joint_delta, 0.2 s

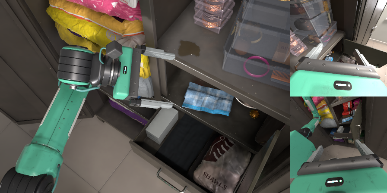R joints 67 30 -30 102 -62 84 -16, 525 -67 1190, -20 90 -38, 97 12 -23, 110. L joints -3 83 67 125 -105 94 17, 409 539 1314, 90 22 -38, 12 -96 -26, 107. Torso joints 562. Camera 493 208 1865, -20 44 -87, 97 23 -10

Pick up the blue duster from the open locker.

L486457480530446502565498
